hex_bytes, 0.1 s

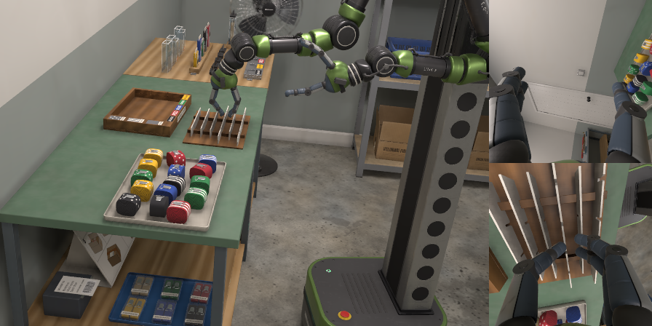R -9 775 1966, 11 99 -1, 99 -11 -10, 12, tips 0 -15 145, 12 14 147, -12 14 147. L 182 502 1631, -98 -18 -9, -18 98 -2, 126, tips 0 75 145, 12 -74 147, -12 -74 147. Base. Camera 845, 3 44 90, 100 -7 0

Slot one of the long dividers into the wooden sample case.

8017F5846800800800E62800800800800800800800800800803800805800800800000800800800800800800800800800800800800
